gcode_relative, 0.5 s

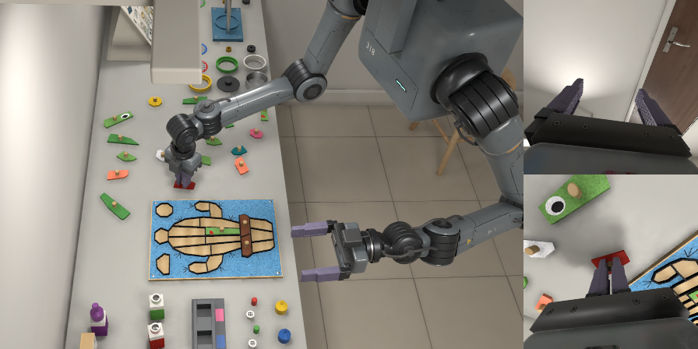R 482 -261 22, 0 0 -100, -56 83 0, 11. L 428 296 399, 97 -26 -3, 26 97 0, 94. Base. Camera 875 893 1470, -32 -57 -75, -91 40 8

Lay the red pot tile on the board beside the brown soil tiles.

T1 G91 G1 X-19.2 Y35.1 Z44.5 A0.0 B-0.2 C2.3 S0.0
